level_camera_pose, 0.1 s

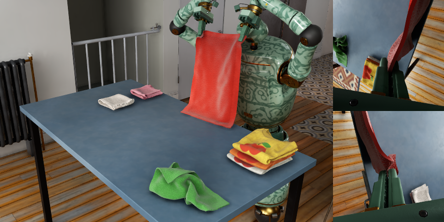R 173 370 1836, -15 84 -53, -67 -48 -57, 3. L 342 358 1643, -38 87 -32, 67 49 56, 3. Base. Camera 1553, 0 40 92, 100 0 0
R543593709485584447433452443003 L585590661462587468567549556003 B500500500

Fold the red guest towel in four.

R543585709478579442437443447003 L585582661456582463563558552000
